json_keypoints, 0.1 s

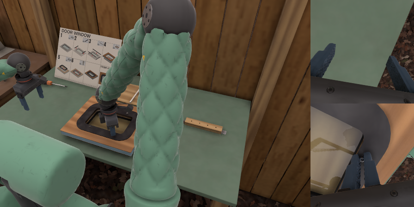R 557 -6 67, 0 0 -100, -90 -44 0, 8. L 642 396 122, 0 0 -100, -98 22 0, 88. Base. Camera -175 -299 870, 76 11 -64, 14 -99 1
{"right": {"points": [556.1, -5.7, 186.9, 569.1, 0.1, 67.0, 544.0, -12.3, 66.9]}, "left": {"points": [642.4, 395.7, 241.5, 589.3, 407.5, 121.8, 694.4, 383.9, 121.3]}, "base": [0.0, 0.0, 0.000]}

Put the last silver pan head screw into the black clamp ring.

{"right": {"points": [556.9, -6.0, 185.7, 575.7, -5.3, 65.6, 537.7, -6.1, 65.7]}, "left": {"points": [642.4, 395.5, 241.7, 589.3, 407.4, 121.9, 694.5, 383.7, 121.5]}}
